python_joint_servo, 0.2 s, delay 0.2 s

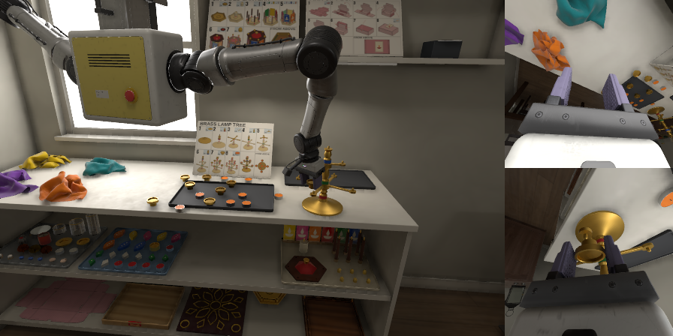R joints 40 107 -99 118 44 -27 73, 197 -589 154, 22 -13 -97, 51 86 0, 47. L joints 8 126 -30 134 106 -52 -117, 289 460 381, 0 0 -100, 60 -80 0, 52. Torso joints 581. Base. Camera -802 -692 570, 89 30 -35, 32 -95 1
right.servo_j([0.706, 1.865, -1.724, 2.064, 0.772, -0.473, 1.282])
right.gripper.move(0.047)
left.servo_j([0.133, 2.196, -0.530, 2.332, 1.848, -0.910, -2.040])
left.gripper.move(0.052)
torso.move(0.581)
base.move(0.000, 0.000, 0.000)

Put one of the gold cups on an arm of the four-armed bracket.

right.servo_j([0.700, 1.862, -1.730, 2.044, 0.773, -0.455, 1.276])
right.gripper.move(0.041)
